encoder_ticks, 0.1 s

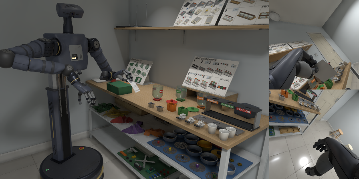R joints 73 73 -99 135 34 -56 65, 417 -230 944, 0 0 -100, 97 26 0, 70, tips 15 5 124, 21 89 125, 4 89 125, -12 90 122, -28 92 108. L joints 8 34 -51 129 -63 -66 78, 495 140 1028, 86 8 -50, -50 -5 -87, 0, tips 15 -40 124, 22 -51 125, 4 -50 125, -12 -46 121, -27 -49 110. Torso joints 755. Base. Camera 1255 -1108 1354, -48 84 -26, 86 50 2
2880,2881,923,3586,2438,1416,2782,70,15,5,124,21,89,125,4,89,125,-12,90,122,-28,92,108,2138,2440,1468,3511,1327,1299,2937,0,15,-40,124,22,-51,125,4,-50,125,-12,-46,121,-27,-49,110,755,0,0,2048

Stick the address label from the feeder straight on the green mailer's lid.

2881,2880,923,3588,2438,1414,2784,70,15,4,124,21,89,125,4,90,125,-12,89,122,-28,92,109,2137,2441,1468,3512,1327,1299,2938,0,16,-52,119,20,-42,122,4,-46,123,-12,-46,121,-27,-49,109,755,1,0,2056
